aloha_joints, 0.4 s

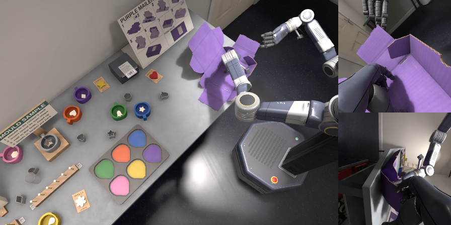R joints 71 18 -49 95 77 -86 -131, 486 -227 83, 77 22 -60, -21 97 10, 50, tips 15 2 124, 16 91 125, 6 44 74, -10 40 66, -22 39 60. L joints 16 73 -100 59 109 -44 -62, 552 -29 17, 14 0 -99, 0 100 0, 50, tips 15 -2 124, 15 -91 125, 6 -43 75, -10 -41 66, -21 -39 60. Torso joints 572. Base. Camera 360 817 1183, 23 -33 -92, -81 -59 1
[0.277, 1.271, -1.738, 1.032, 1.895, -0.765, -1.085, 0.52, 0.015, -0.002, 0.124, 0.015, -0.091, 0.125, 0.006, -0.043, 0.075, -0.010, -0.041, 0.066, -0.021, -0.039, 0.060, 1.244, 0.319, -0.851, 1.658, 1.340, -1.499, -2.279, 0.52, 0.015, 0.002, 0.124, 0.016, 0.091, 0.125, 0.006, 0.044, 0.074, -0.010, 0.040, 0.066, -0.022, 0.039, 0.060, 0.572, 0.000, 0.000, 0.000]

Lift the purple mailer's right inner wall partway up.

[0.274, 1.253, -1.741, 1.018, 1.894, -0.760, -1.102, 0.37, 0.018, -0.009, 0.124, 0.016, -0.090, 0.126, 0.006, -0.043, 0.075, -0.010, -0.041, 0.066, -0.021, -0.039, 0.060, 1.185, 0.301, -0.938, 1.814, 1.262, -1.416, -2.078, 0.53, 0.015, 0.002, 0.124, 0.015, 0.092, 0.125, 0.006, 0.044, 0.074, -0.010, 0.040, 0.066, -0.021, 0.039, 0.059, 0.571, 0.000, 0.000, 0.000]
